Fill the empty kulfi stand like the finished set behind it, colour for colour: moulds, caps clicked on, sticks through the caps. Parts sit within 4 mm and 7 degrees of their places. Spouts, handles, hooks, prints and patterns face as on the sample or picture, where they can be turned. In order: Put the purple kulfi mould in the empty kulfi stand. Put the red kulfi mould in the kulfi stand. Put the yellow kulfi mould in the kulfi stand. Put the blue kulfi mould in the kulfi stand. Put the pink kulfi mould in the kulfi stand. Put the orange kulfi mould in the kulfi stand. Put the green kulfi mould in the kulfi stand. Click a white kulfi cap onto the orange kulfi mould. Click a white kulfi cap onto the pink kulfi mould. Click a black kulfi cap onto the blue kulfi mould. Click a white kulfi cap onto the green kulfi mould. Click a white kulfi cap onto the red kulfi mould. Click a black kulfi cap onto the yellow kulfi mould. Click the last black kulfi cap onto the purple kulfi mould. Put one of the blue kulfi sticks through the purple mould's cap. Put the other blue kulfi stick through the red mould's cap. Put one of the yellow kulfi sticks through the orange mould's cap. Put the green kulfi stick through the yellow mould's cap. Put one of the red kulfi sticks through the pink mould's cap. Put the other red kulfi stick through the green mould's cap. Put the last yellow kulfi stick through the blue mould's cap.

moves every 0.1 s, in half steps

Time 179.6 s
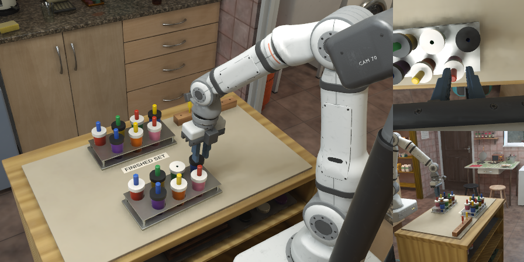C537 R513694475497600504583500556023e571577427

R507496594
R508498604
R507500606501502498500
R507502606
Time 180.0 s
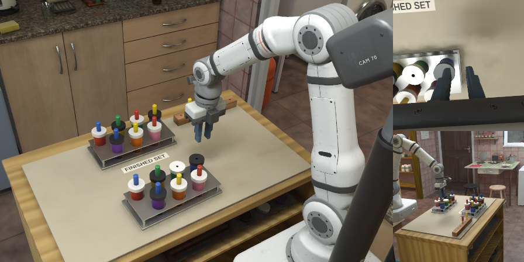C537 R515694499498600502583500556023e566580438

R507504608
R508504609501500498500
R509504607
R507504606500502500500
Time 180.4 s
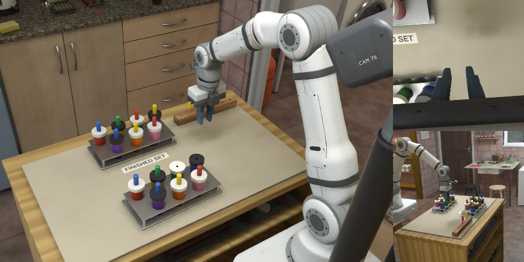C537 R517695520499600502583500556023e561586452

R507506606498502499500
R507506606
R507506606
R508506604501502498500
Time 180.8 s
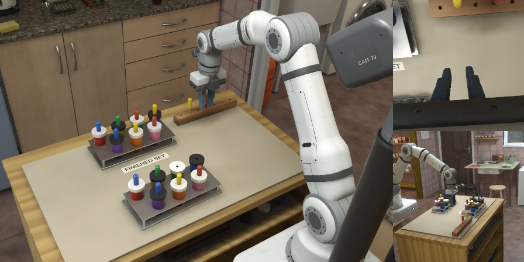C537 R519696546499600500584501555023e558596468

R508508604
R507510606
R507512602
R507514594
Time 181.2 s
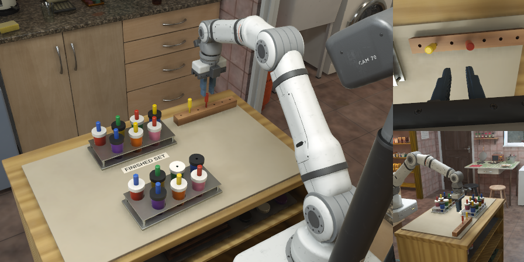C537 R520698565500600500584500554023e556611484

R503516569
R503516541
R502508518
R501502504500500500500
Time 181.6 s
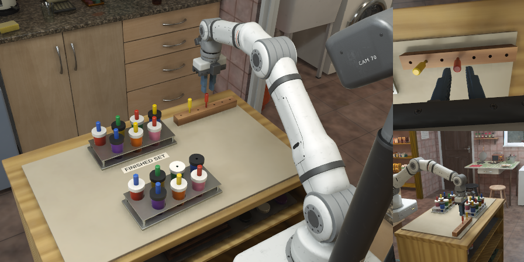C537 R521701576500600500584500554023e555621491

hold
hold
R500498500
hold
R500506500
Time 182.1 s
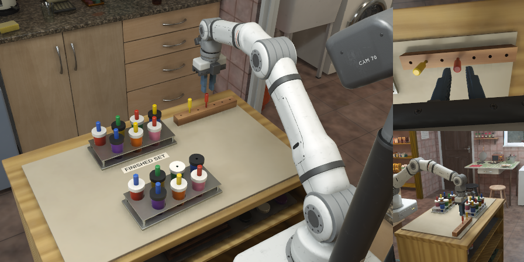C537 R521701576500600500584500554023e555621492

R498518499
R496528499
R498530499
R500528500
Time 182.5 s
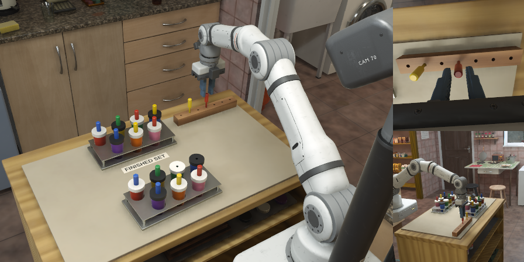C537 R520706576500600500584500554023e554623492

R500520500
R500512500500500500477
R502506501
hold
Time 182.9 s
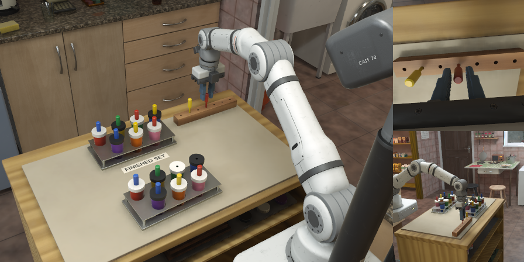C537 R520709576500600500584500554023e554624493

hold
R501500498
hold
hold
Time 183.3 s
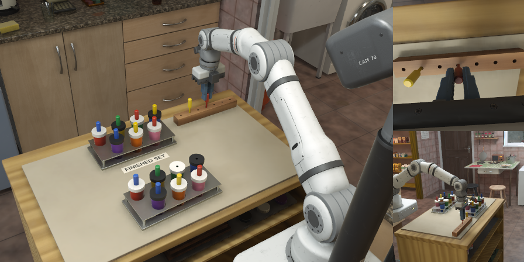C537 R521710576500600500584500554013e554624493

R500500500
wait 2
R500482500
R500464500
R501452498
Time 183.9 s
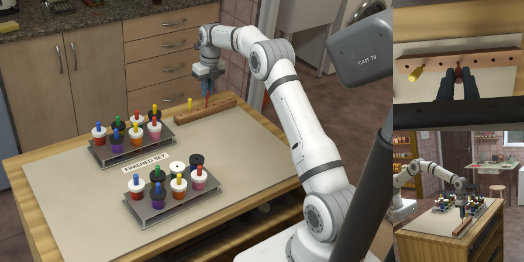C537 R521706576500600500584500554013e554623492

R498452493
R493456476
R489462454
R483468426502500501500
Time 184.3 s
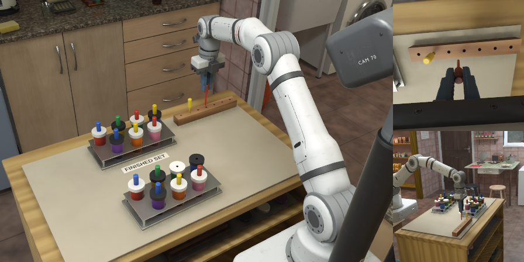C537 R519697571500600500584500554013e555616487

R479472408
R476474398
R474476398500498500500
R474478398
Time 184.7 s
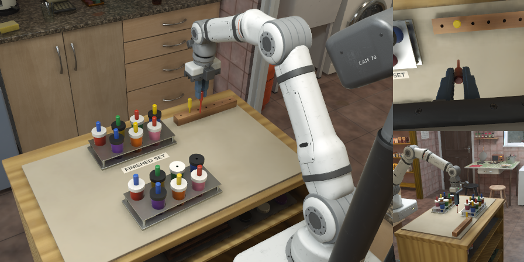C537 R513691548500600502584499555013e555600472

R474478398
R476480398501500503500
R476480398
R475480396
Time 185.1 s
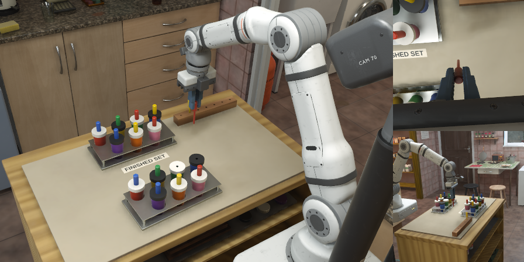C537 R509687528499600503584500555013e557590456

R474482398500498500500
R474484398
R474486398499498502500
R475488396
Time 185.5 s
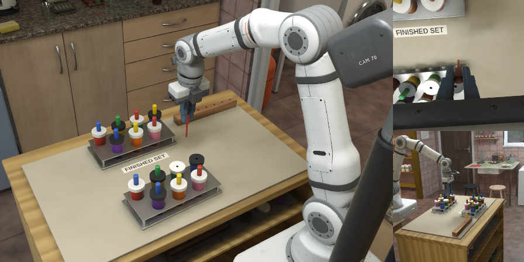C537 R502683504498600503583500556013e560583443

R475490396499500502500
R476494400
R479502410500498500500
R485510433
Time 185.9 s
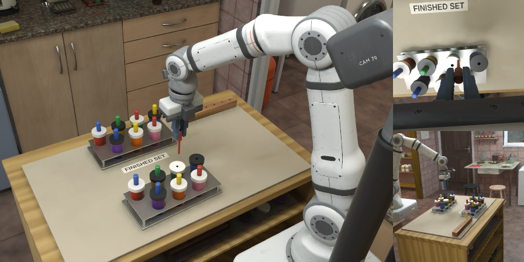C537 R498683483498600504582499557013e563579432

R489512460499500502500
R493508483
R499504496
hold
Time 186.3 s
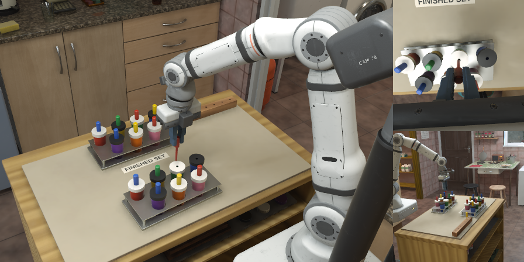C537 R497685480497600504583500556013e564579430

hold
R504506495
R508512490499500497500
R507518492
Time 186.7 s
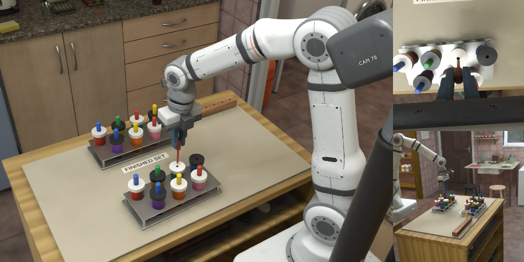C537 R498686479498600503583500556013e564579430

R503522497
R500530500
R500538500
R500546500
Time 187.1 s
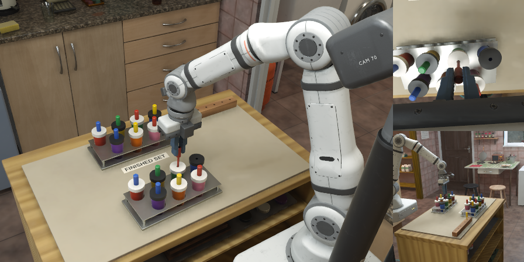C537 R498693478498600503583500556013e561580432

R500550500
R500540500
R500526500
R500514500
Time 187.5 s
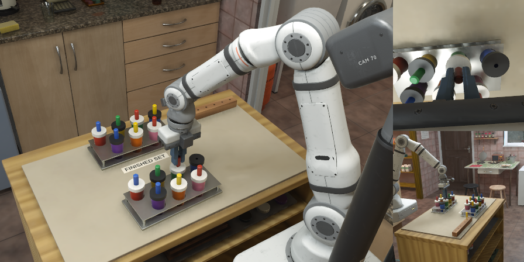C537 R498701478498600503583500556013e557582435

R500506500500500500510
R500502500
hold
hold
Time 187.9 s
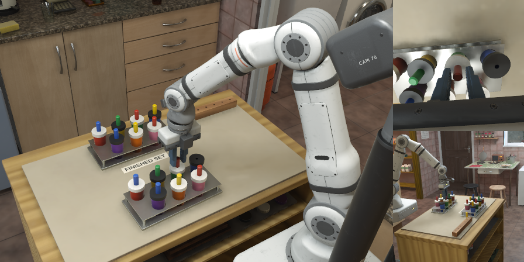C537 R498702478498600503583500556023e556582435

hold
hold
R500482500
R500464500
R501462509
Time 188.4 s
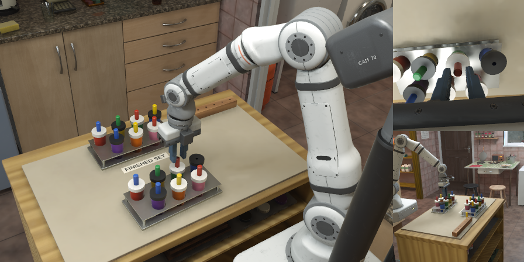C537 R498698478498600503583500556023e558581434

R503474522
R505486553
R508492581
R509498601
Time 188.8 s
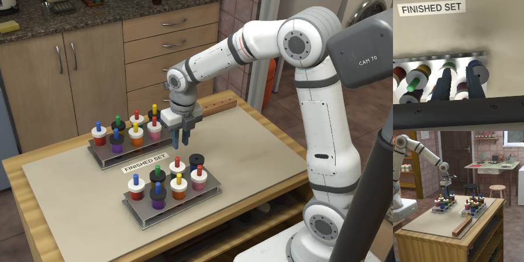C537 R499694492498600503583500556023e558582437

R508502609500502500500
R510506611499502497500
R510508611
R510510611
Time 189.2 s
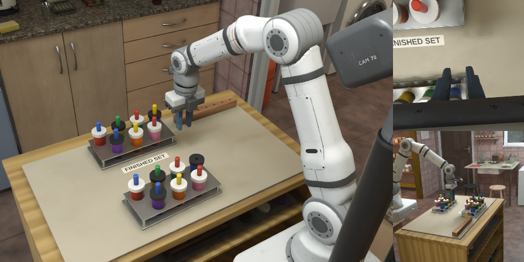C537 R501696515499600502583500556023e554588451

R510512610500502500500
R510512610
R510512610500502500500
R510510610
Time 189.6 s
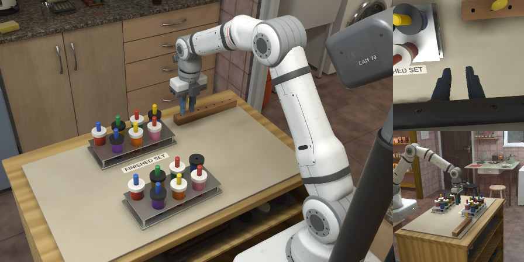C537 R503698536499600501584500555023e551598466

R510510610499502497500
R509510607
R507510600
R507508577
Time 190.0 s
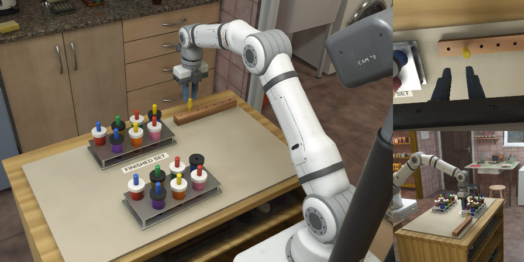C537 R505700561500600499584500554023e548613481

R506506551
R502502524
hold
hold
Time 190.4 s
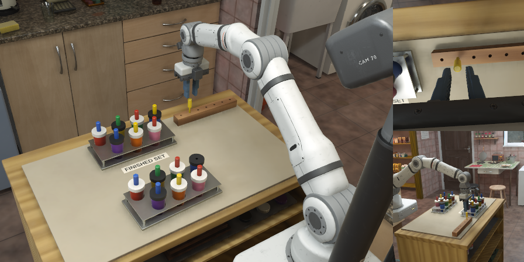C537 R506701566500600500584500554023e548619486

hold
hold
hold
R500512500
R500524500
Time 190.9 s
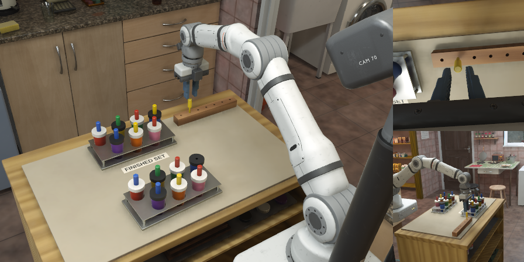C537 R506702566500600500584500554023e548619486

R500530500
R500526500
R500522500
R500516500500500500477
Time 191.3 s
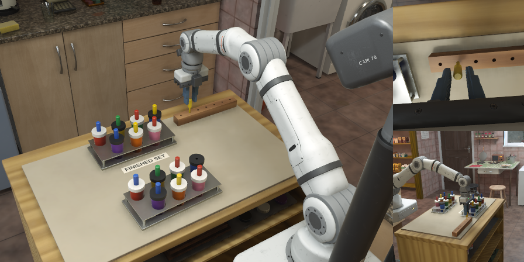C537 R506708566500600500584500554023e547620487

R500510500
R501504498
R501502498
hold
hold
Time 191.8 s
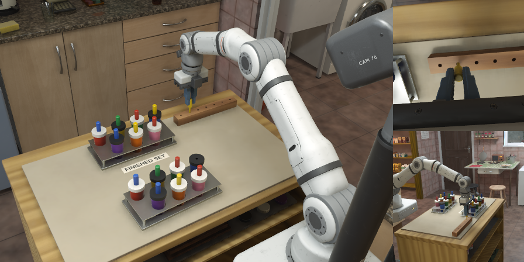C537 R506709566500600500584500554013e547621487

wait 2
R500484500
R501466498
R501450498
R500448494
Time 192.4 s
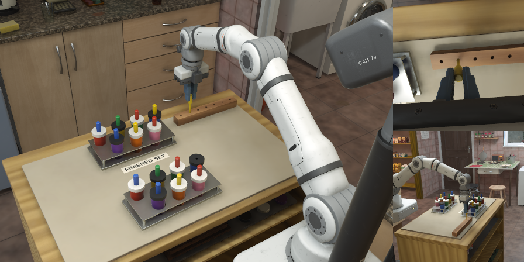C537 R506703566500600500584500554013e547619486

R503452473
R503460448
R506462422
R508466405502498501500
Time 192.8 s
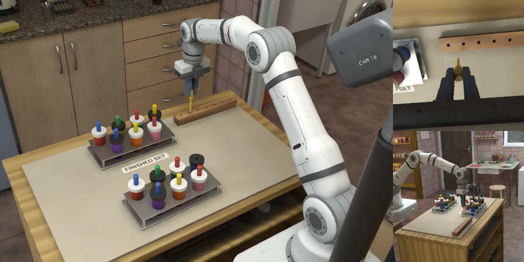C537 R506694556500600500584500554013e550608478

R509470395
R508472393501498503500
R507476394
R507476394
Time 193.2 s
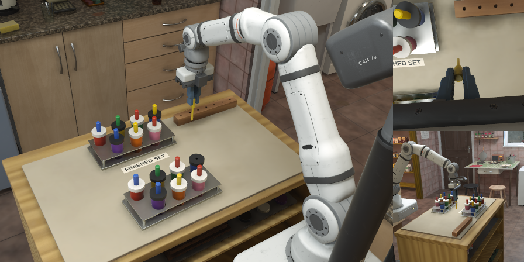C537 R508689536499600502583500555013e556592460

R508478393500500500500
R508478393502498501500
R508480393
R507484394
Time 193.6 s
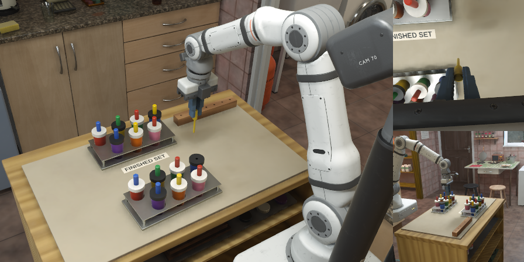C537 R509683510498600504583499556013e563582443

R508492399499500502500
R507498407
R506506430
R502514458
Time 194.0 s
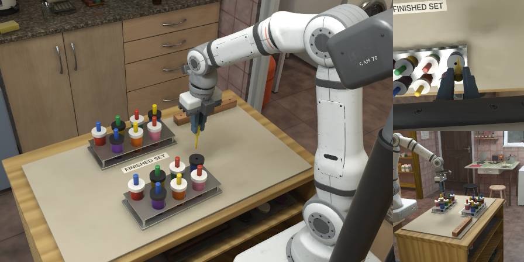C537 R511683492497600504583500556013e569578431

R500512483
hold
hold
hold
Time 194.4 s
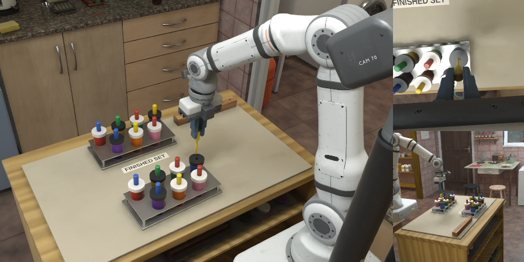C537 R511684489498600504583500556013e569578430

R504510495
R507518492499498497500
R506520494
R501522498
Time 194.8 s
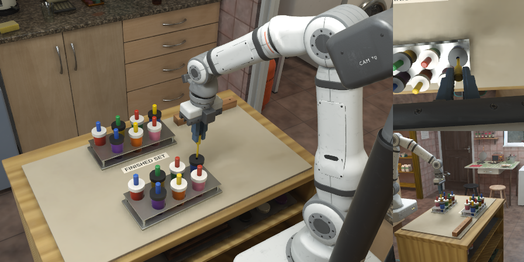C537 R512687487499600503582499557013e569578431

R500530500
R500540500
R500546500
R500546500
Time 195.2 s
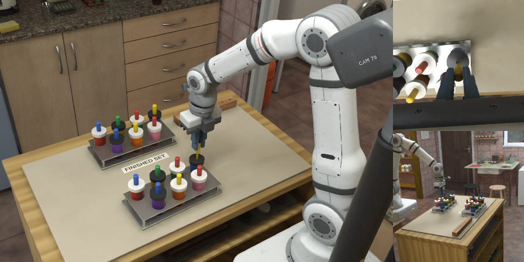C537 R512695487499600503582499557013e565579434

R500538500
R500524500
R500512500
R500506500500500500510
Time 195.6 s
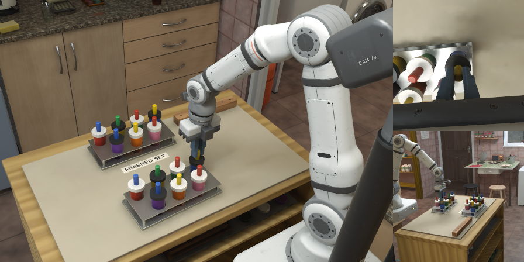C537 R512701487499600503582499557013e563581437

hold
hold
hold
hold
hold
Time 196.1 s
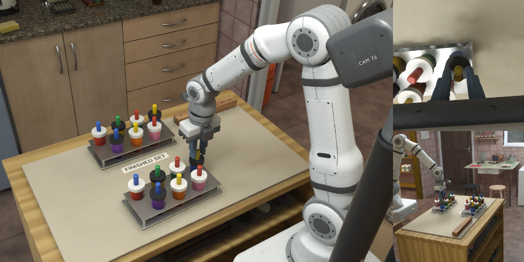C537 R512702487499600503582499557023e562581437

R500482500
R501464498
R505454493
R511450487
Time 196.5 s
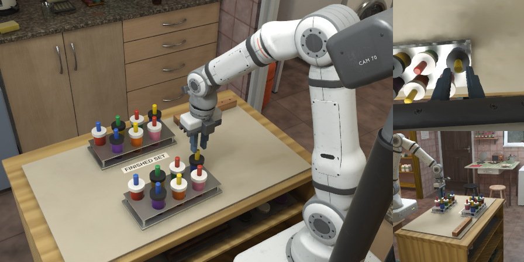C537 R512694487499600503582499557023e565579434

R517436474498500499500
R526422462496500499537
R530418457496500499500
R529426459
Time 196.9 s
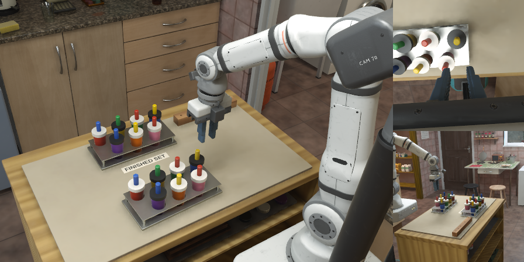C537 R518678479499600501582500557029e576576423

R522450467497500497500
R514474477
R506490489
hold
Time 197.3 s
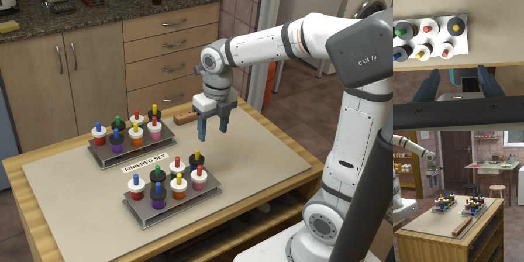C537 R520673475500600500582500557060e582575417

hold
hold
hold
hold
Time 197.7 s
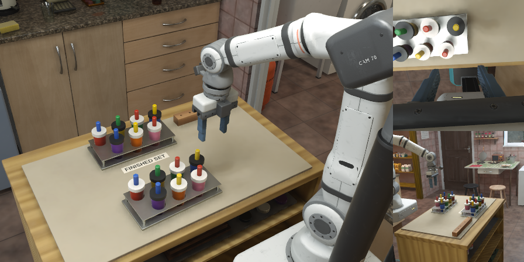C537 R520673475501600500582500557060e582575417

hold
hold
hold
hold
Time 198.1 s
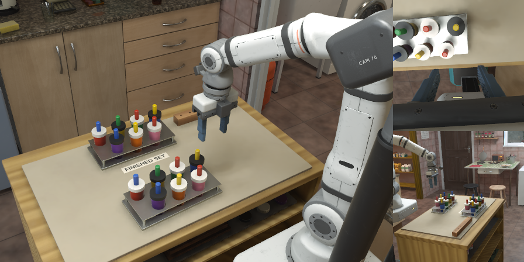C537 R520673475501600500582500557060e582575417

hold
hold
hold
hold
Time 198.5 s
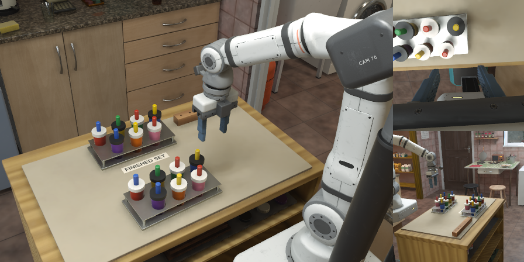C537 R520673475501600500582500557060e582575417

done
